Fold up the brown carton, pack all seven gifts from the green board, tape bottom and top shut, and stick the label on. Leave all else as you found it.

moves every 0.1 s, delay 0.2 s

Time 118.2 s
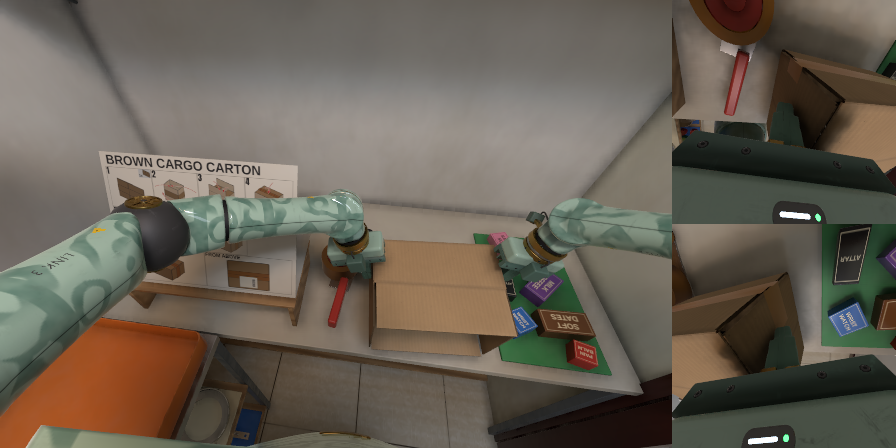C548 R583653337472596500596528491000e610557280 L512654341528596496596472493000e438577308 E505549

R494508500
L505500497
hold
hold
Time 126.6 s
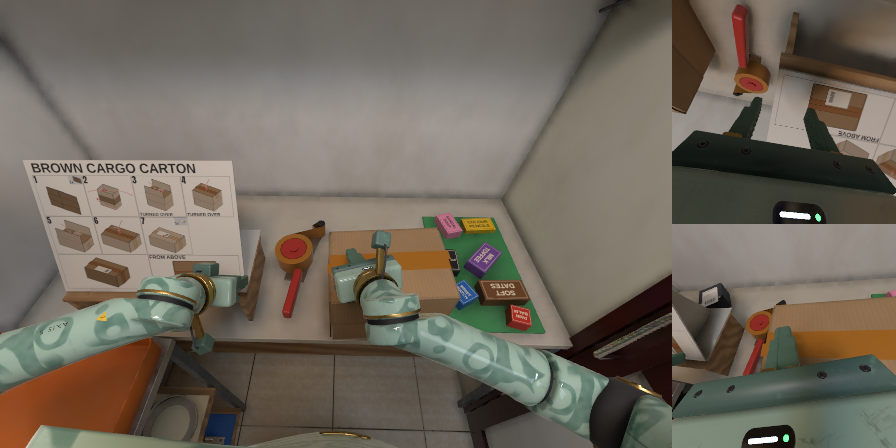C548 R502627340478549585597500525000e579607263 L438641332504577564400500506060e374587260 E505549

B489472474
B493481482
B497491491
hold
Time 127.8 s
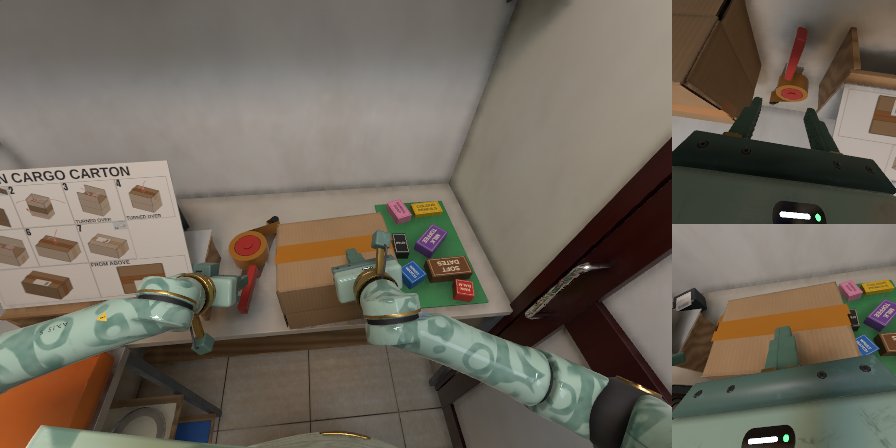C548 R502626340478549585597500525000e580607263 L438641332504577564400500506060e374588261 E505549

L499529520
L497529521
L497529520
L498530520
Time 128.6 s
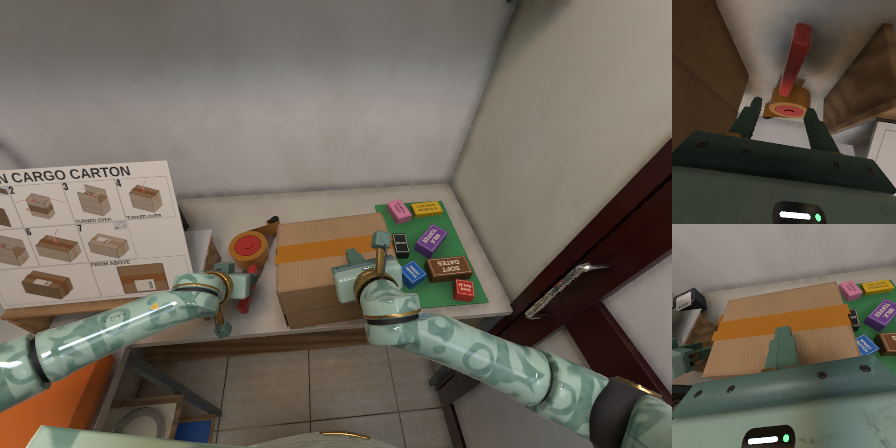C548 R502626340478549585597500525000e579607263 L436664348504577564400500506060e385597266 E505549

L500500500501499499500
hold
L500499500500500500500
hold
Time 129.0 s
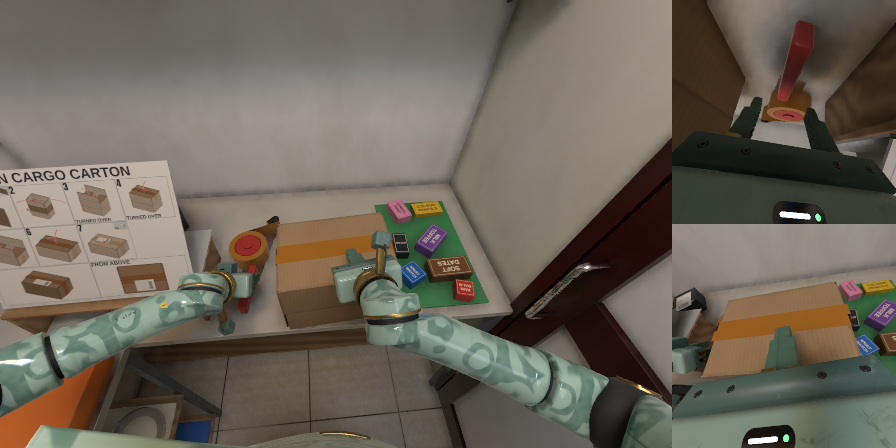C548 R502626340478549585597500525000e579607264 L436666349504576564400500506060e386597267 E505549

hold
R498508498 L500500499
R497517496
R497520496
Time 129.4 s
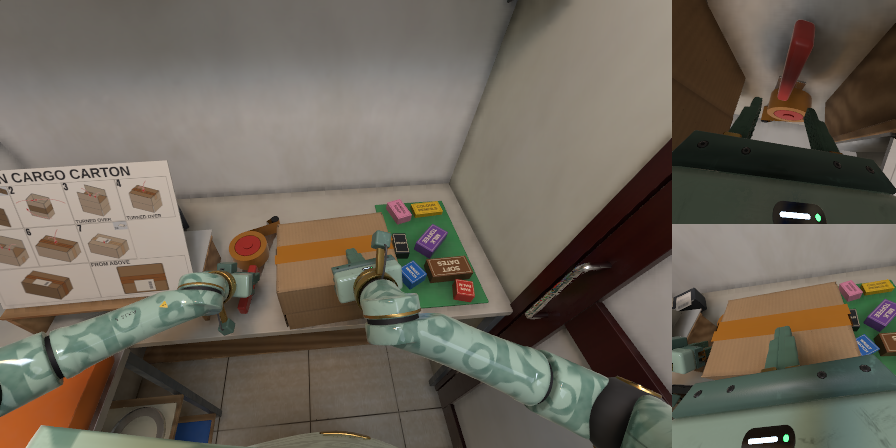C548 R502628340478549585597500525000e579607263 L436666349504577564400500506060e386597267 E505549

R498517497
R498513498
R499510499
R500505500
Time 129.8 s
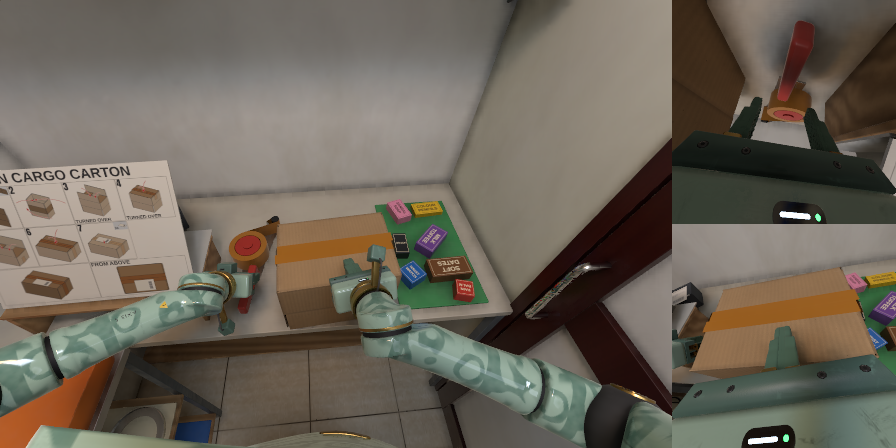C548 R501635339478549585597500525000e578609262 L436666349504577564400500506060e386597266 E505549

hold
hold
R501505500
R501506500
hold
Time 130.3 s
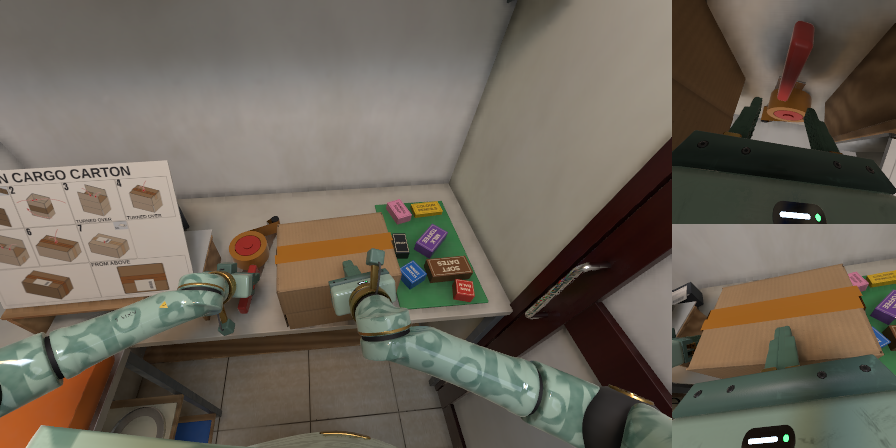C548 R501635339478548585597500525000e578609262 L436666349504577564400500506060e386597267 E505549

R501506499
hold
hold
L500511506e505502506
L501522510e512506509
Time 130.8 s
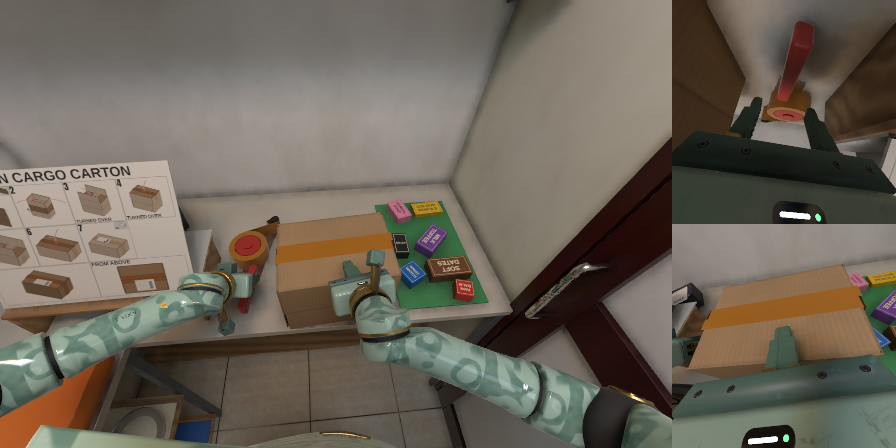C548 R500635339478547585597500525000e578609261 L436666349504576564400500506060e386597267 E505549

L501526513
L501525512
L500522512
L501520512
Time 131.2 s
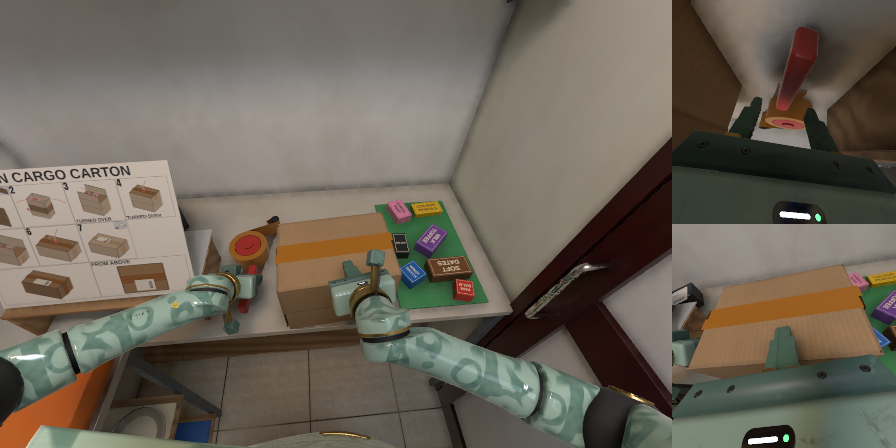C548 R500635339478547585597500525000e578609261 L436674353504576564400500506060e392600270 E505549

L501517513
L501514512
L500509508
hold
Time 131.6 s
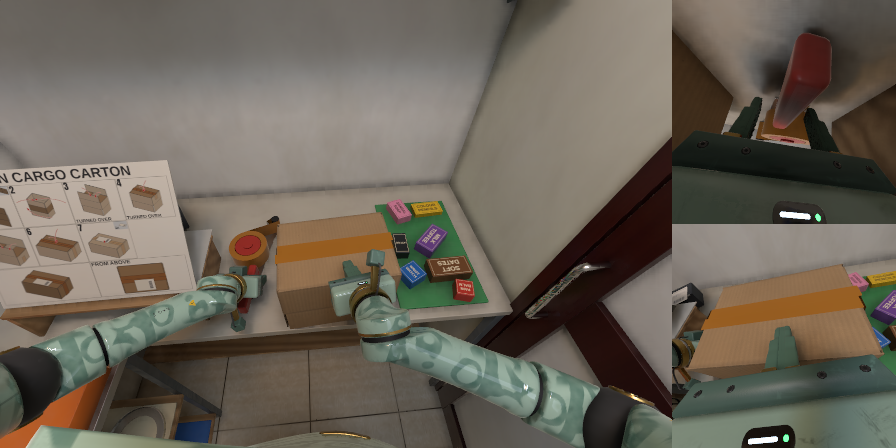C548 R501635339478547585597500525000e578609261 L436682358504576564400500506060e397602273 E505549

hold
L500499500500499500460
L500500500500499500460
L500500500500500500460
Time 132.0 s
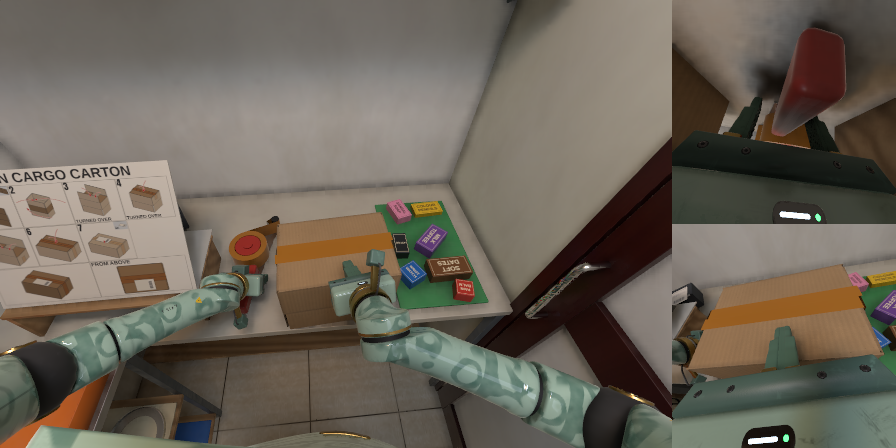C548 R501635339478547585597500525000e578609262 L436684360504576564400500506060e400603274 E505549

L500500500500500500473
hold
hold
hold
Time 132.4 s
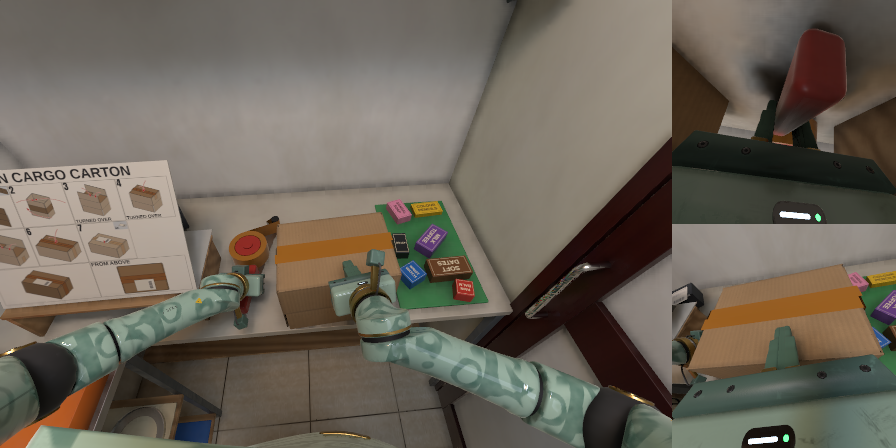C548 R500635339478547585597500525000e578609261 L436684360503576564400500505022e400603274 E505549

hold
L500485501
L501468501500501500500
L502452503501504502500e475482502
L505446501502507505500e476480504
L509438500504511509500e477478505
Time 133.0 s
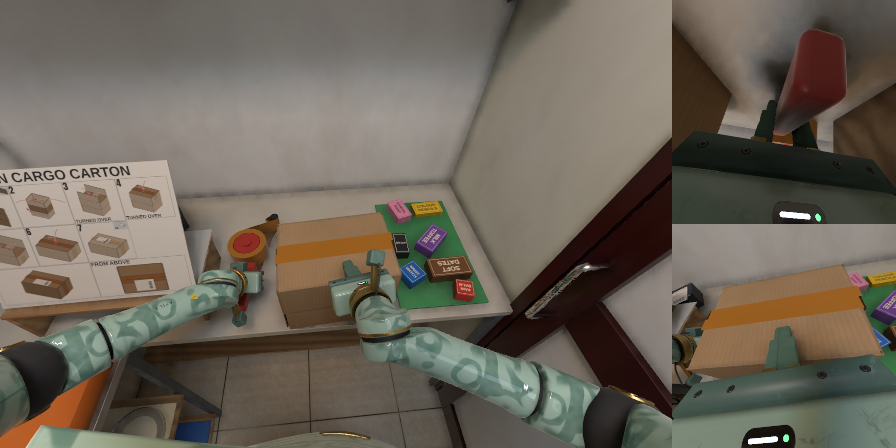C548 R501635339478547585597500525000e578609261 L437676359504577563400500506022e394599274 E505549

L512433500504514512500e480477508
L514430500504516513500e483475511
L514430500504517513500e486475512
L513433500505519515500e489476512
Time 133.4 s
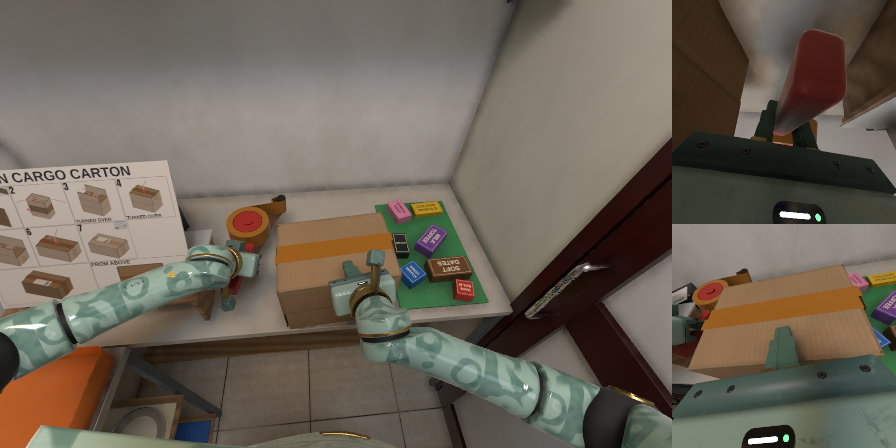C548 R501635339478547585597500525000e578609261 L440655359504576564403489519022e387592276 E505549

L512437499506520516500e492477513
L511444498506521518500e494478513
L510451498507522520500e495479512
L509458498507525522500
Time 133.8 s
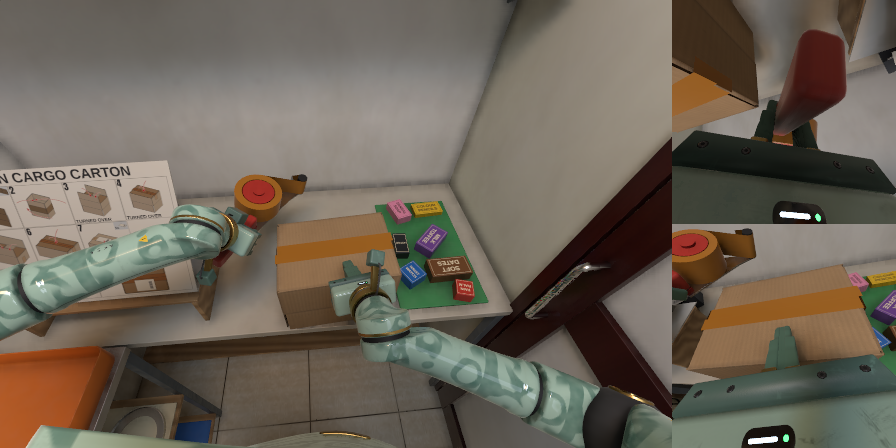C548 R500635339478547585597500525000e578609261 L445625358506574567418465546022e381580283 E505549

L508462497508526524500
L508466496508527525500
L508468496508527525500
L507469496508527525500
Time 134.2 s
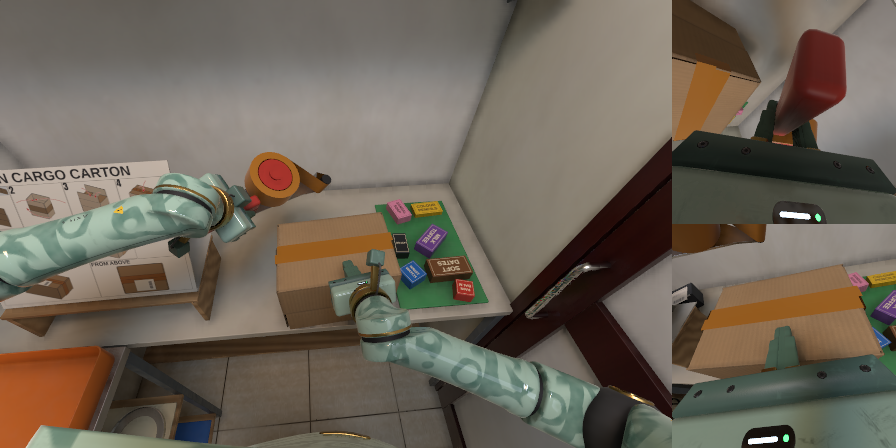C548 R500635339478547585597500525000e578609261 L449609356507571570455439566022e380572287 E505549

L507469496509526525500
L507469496509526526500
L507469495509526526500
L507470495509525526500
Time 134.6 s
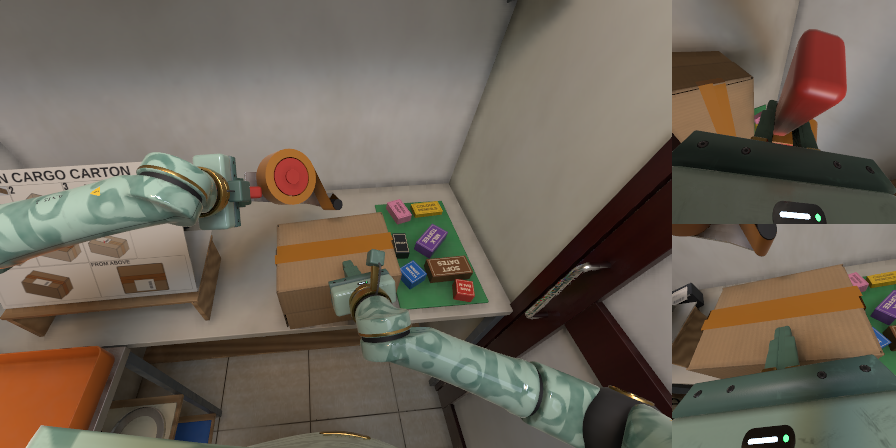C548 R500635339478547585597500525000e578609261 L451598355509567573502426568022e379566289 E505549

L507470496509524526500
L509471496509524526500
L512472497509523525500
L519476498507520522500
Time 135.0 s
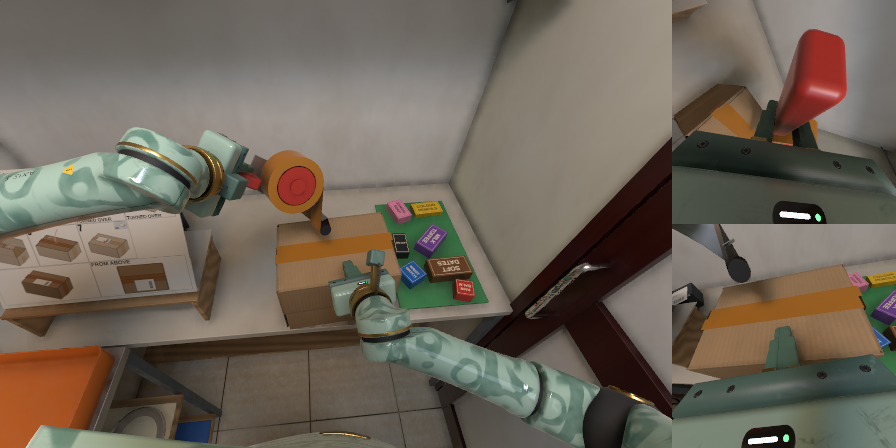C548 R501635339478547585597500525000e578609261 L454585352512563577560434545022e379557292 E505549

L527480500505516519500
L538486503504512515500
L547490506503508512500
L556496507501505509500
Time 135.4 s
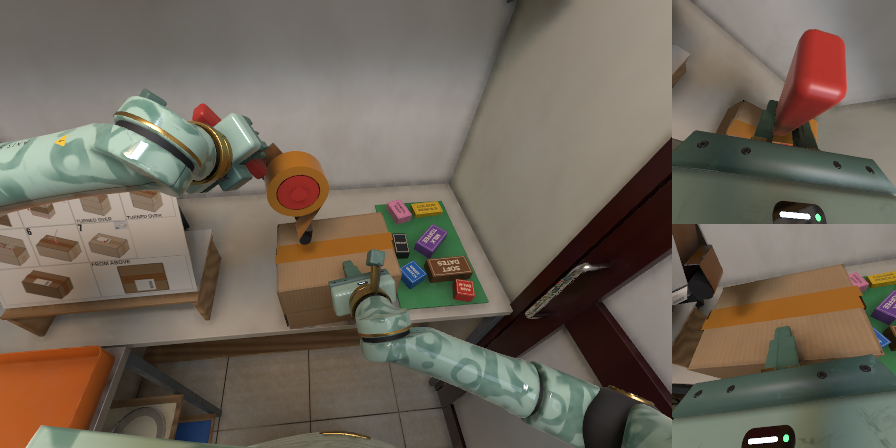C548 R501635339478547585597500525000e578609262 L462576352513561578586453522022e384554298 E505549

L562498508500502506500
L564500509499501505500
L565500509499501505500
L565501509499501505500
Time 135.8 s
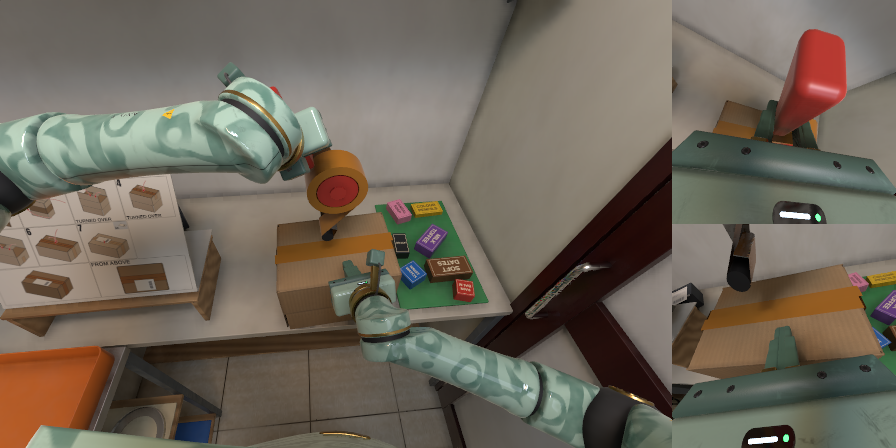C548 R500635339478547585597500525000e578609261 L487574355509561579594468514022e414550314 E505549

L564502508499500504500
L561504508499500504500
L555508507499500504500
L544516506499501503500
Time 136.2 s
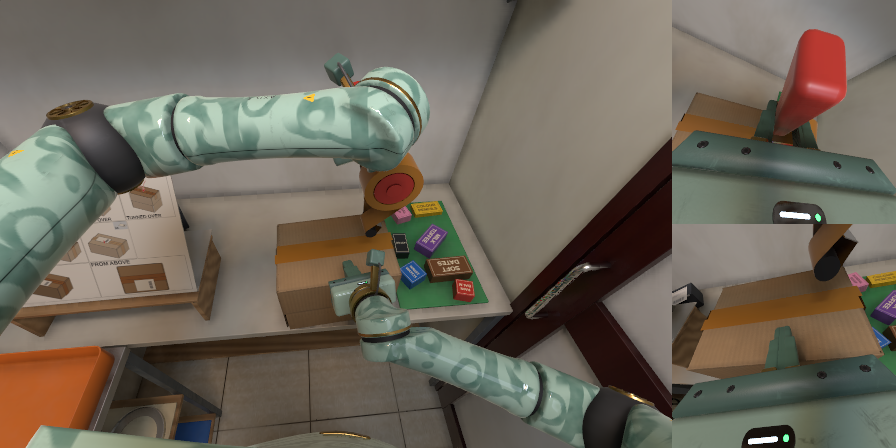C548 R500635339478547585597500525000e578609261 L514575359503563578596477515022e444548316 E505549

L533524505499501503500
L520533503
L510540502500500501500
L504546501499500501500
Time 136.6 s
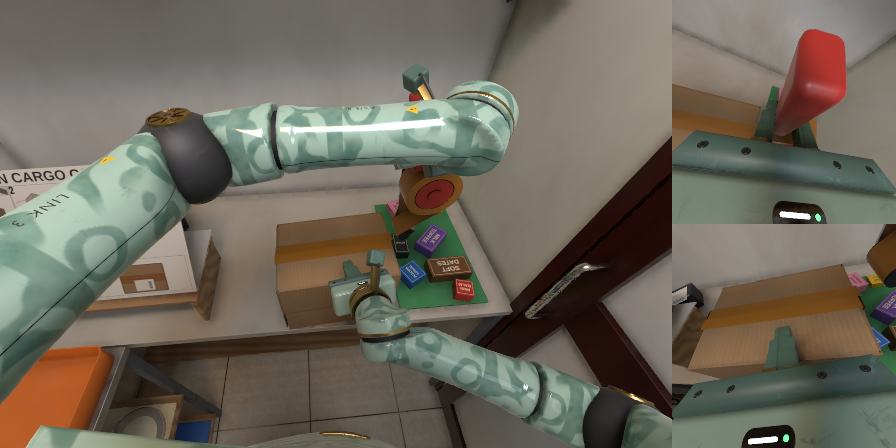C548 R500635339478547585597500525000e578609261 L531583361499564577598484514022e460551312 E505549

L501544501499500501500
L500529500
hold
hold
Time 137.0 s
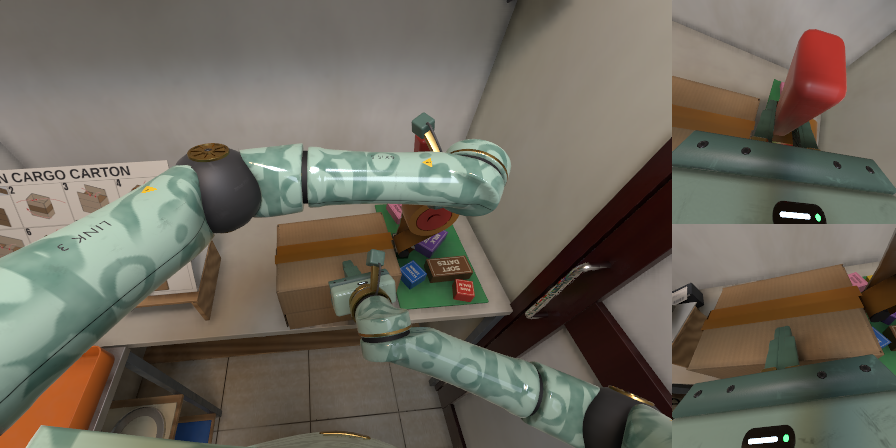C548 R500635339478547585597500525000e578609261 L533600361498564577598486514022e463559309 E505549

hold
hold
hold
L495502499501499501500
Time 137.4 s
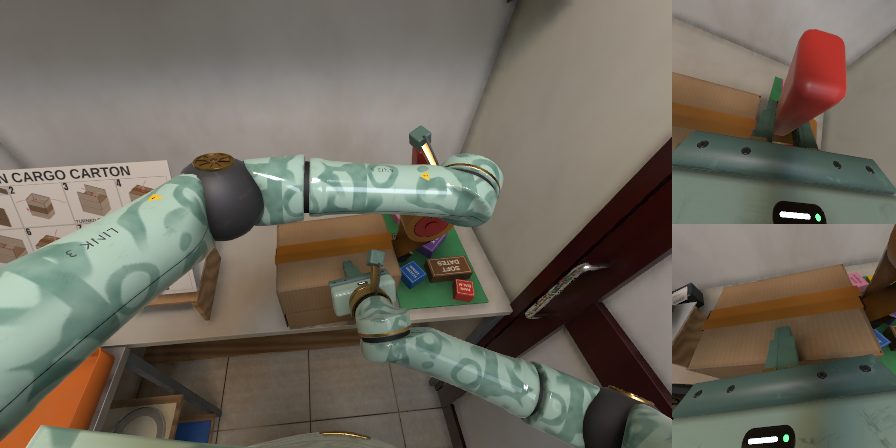C548 R500635339478547585597500525000e578609261 L533602361498564577598486514022e463559309 E505549

L490504498502499502500
L488503498
L490500499501500500500
L492500500
hold
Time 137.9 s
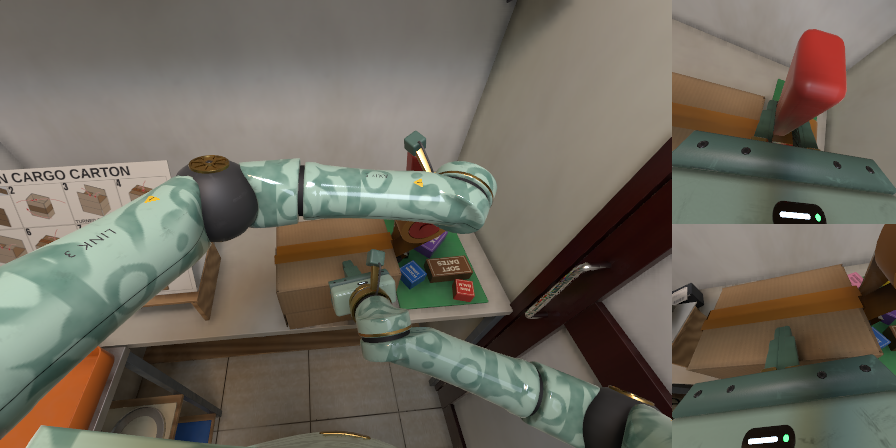C548 R500635339478547585597500525000e578609261 L530603361498562578598486515022e459561310 E505549

hold
hold
L497491501e503492501
L496482500e501489502
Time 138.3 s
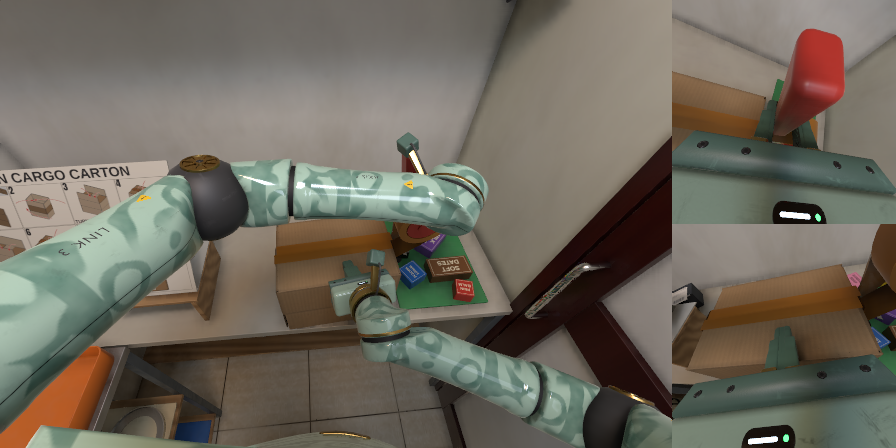C548 R500635339478547585597500525000e578609261 L529603361498562578598485514022e458561311 E505549

L494479500500499501500e496488504
L490482500501499498500
L485487499501500495500
L482490499502500493500
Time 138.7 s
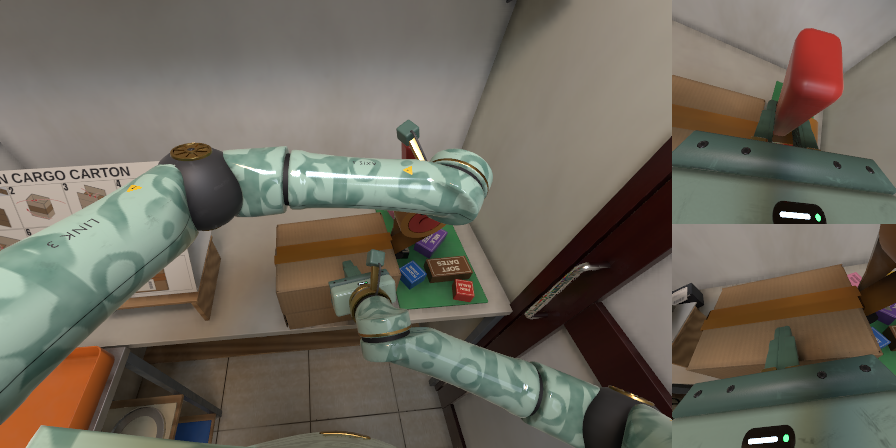C548 R500635339478547585597500525000e578609261 L527596360500562578597482515023e455557312 E505549

L480494498502499492500
L480495498501499492500
L480497498501499492500
L479500498501499492500
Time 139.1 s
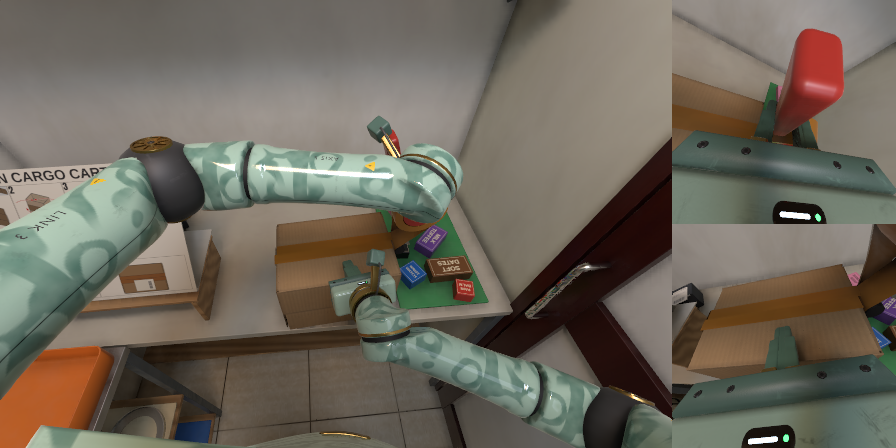C548 R500635339478547585597500525000e578609261 L521593359509559580594467513022e443558315 E505549

L479502497502499491500
R500506500 L479503498501499491500
L480504498501499492500
L480504498501499492500
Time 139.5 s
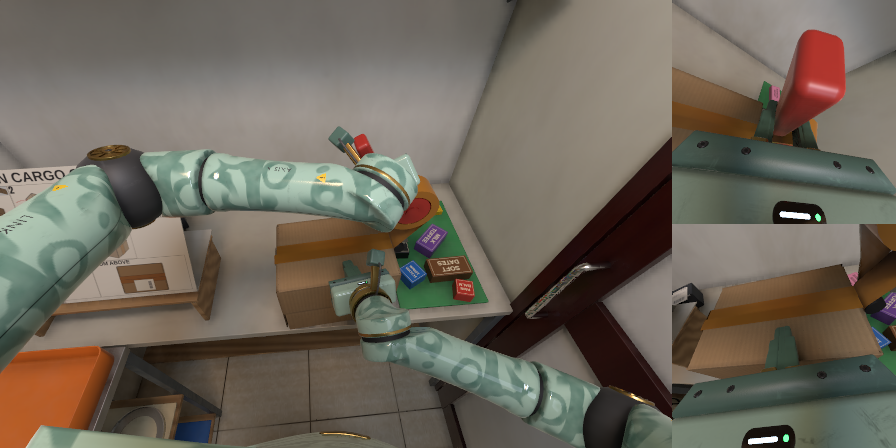C548 R500635339478547585597500525000e578609261 L513594358519555581587452513022e431561314 E505549

L481505498501499492500
L481506498501500492500
L481506497501500493500
L481506497500499494500
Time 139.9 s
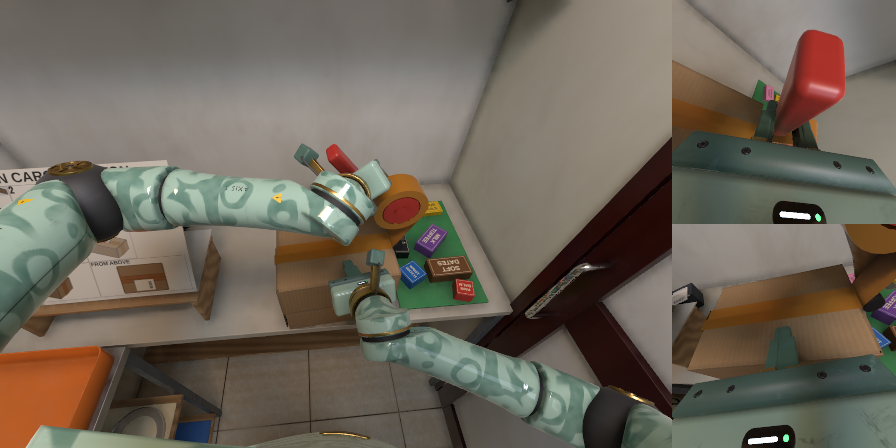C548 R500635339478547585597500525000e578609261 L505596357527549583578439511022e418565312 E505549

L480506498500499495500
L479506498500499497500
L478505498
L477503497e481493494
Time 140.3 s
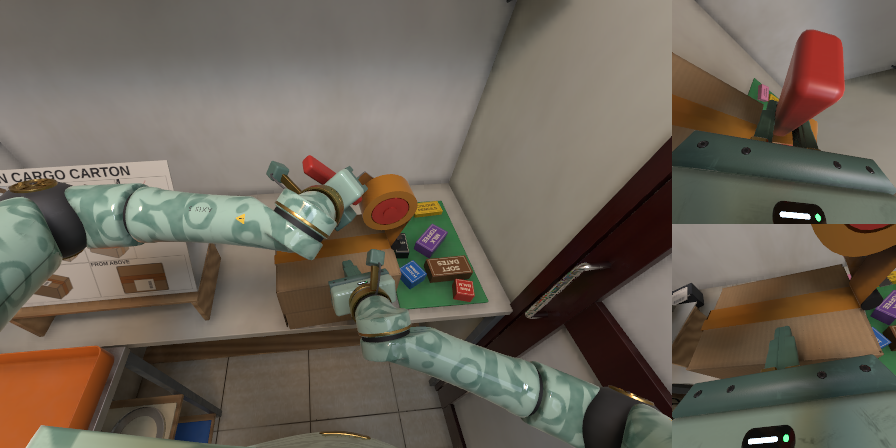C548 R500635339478547585597500525000e578609262 L498597356532544584570430510022e408568308 E505549

L475501497499500505500
L474499497499500506500
L482500498499500505500
hold
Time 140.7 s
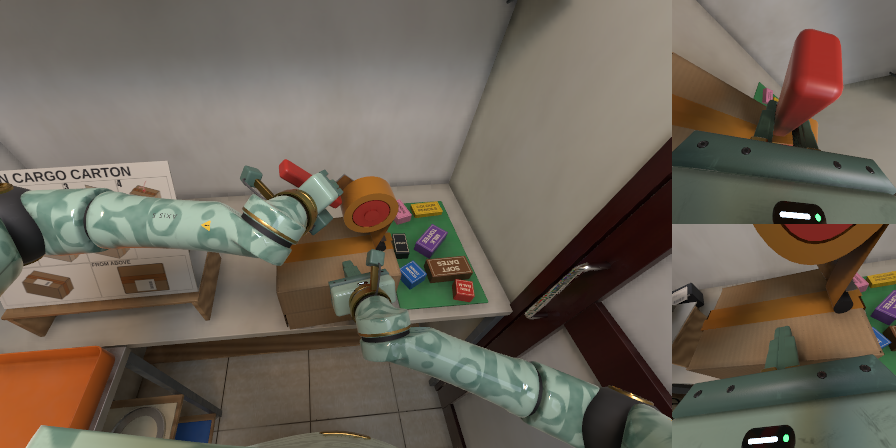C548 R500636339478547585597500525000e578609262 L488597355531546583572431511023e399565305 E505549

hold
hold
L487504499500500501500
L473506497501500498500
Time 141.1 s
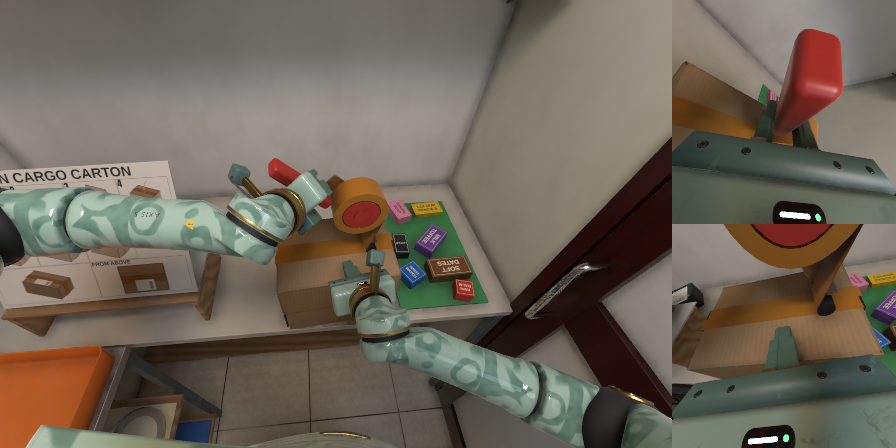C548 R500636339478547585597500525000e578609262 L486597354531546583573432511023e397565304 E505549

L465508496500500497500
L464508496500500498500
L466507496500499498500
L467507496501499498500
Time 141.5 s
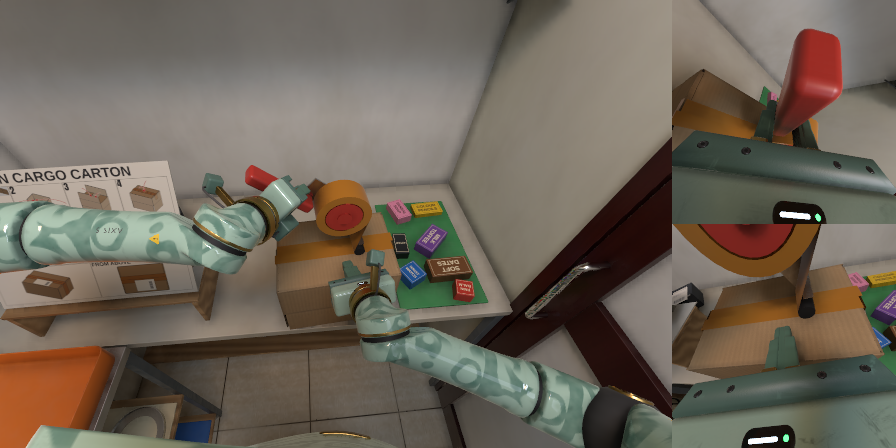C548 R500636339478547585597500525000e578609262 L474599352534543584568427510023e385564295 E505549

L466508496501500497500
L465508496500500497500
L464508496500500498500
L465508496500499498500
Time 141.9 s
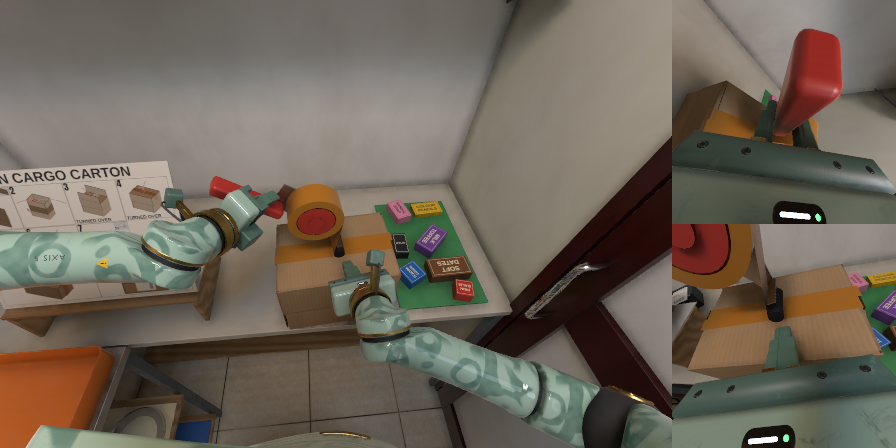C548 R500636339478547585597500525000e578609262 L461601350537539584562422509023e375563286 E505549

L464508496500499497500
L464508496500499497500
L463509496501500497500
L464509495501500498500
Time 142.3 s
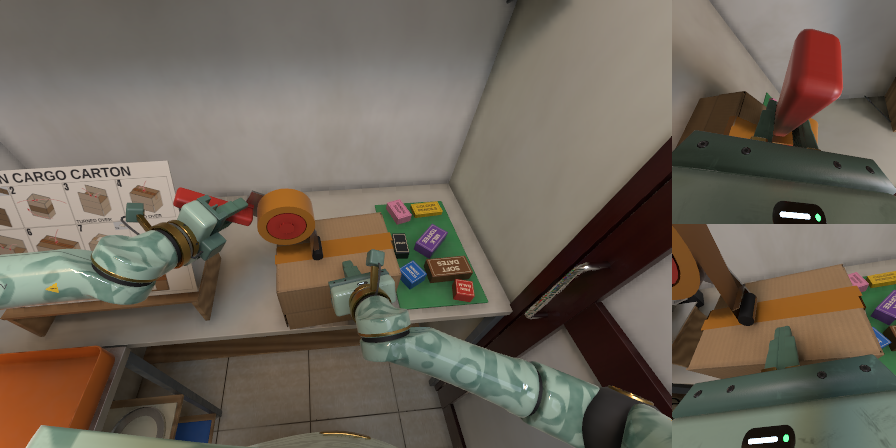C548 R500636339478547585597500525000e578609262 L445604348540535585555417508023e364558270 E505549

L464509496500499498500
L466509496500499497500
L468508497500499498500
L471507497500500499500
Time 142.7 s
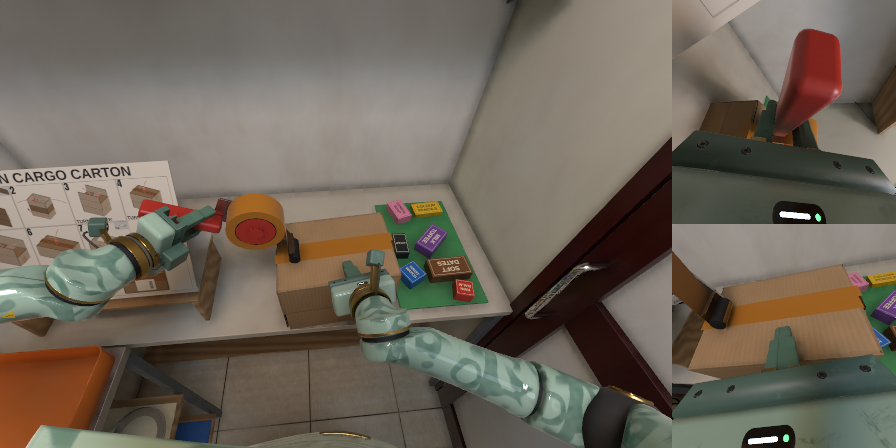C548 R500636339478547585597500525000e578609262 L431607346543531585548413507023e359554259 E505549

L475506497500500500500
L479507498
L487509499500499502500
L498508501
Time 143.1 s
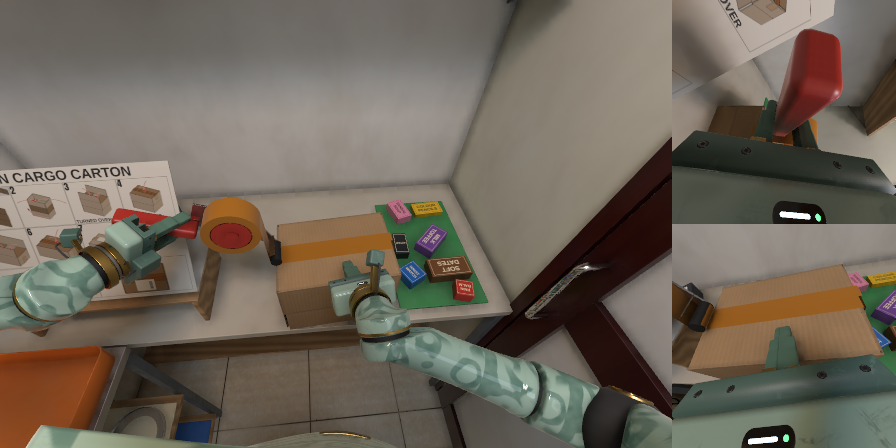C548 R500636339478547585597500525000e578609262 L422609344544529585545411507023e358551255 E505549

L507504501500500499500
L510500502
L508498502
L505498501500500499500
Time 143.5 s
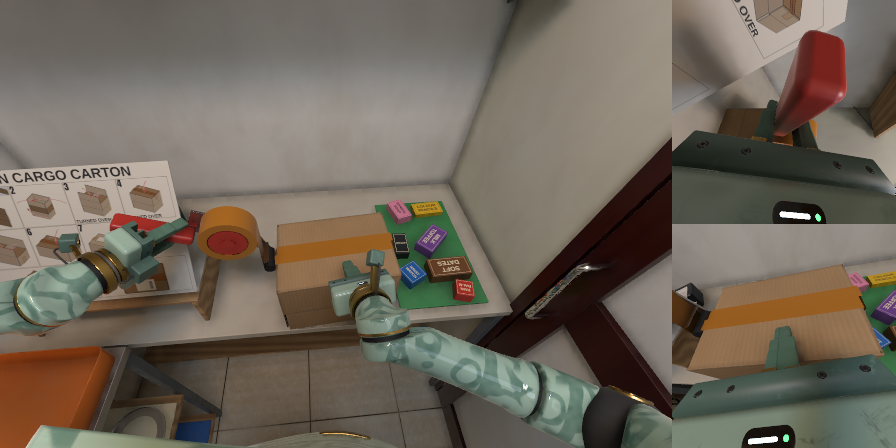C548 R500636339478547585597500525000e578609261 L421612344542531585548413508022e358552255 E505549

hold
hold
L505501501
L507505501501500499500
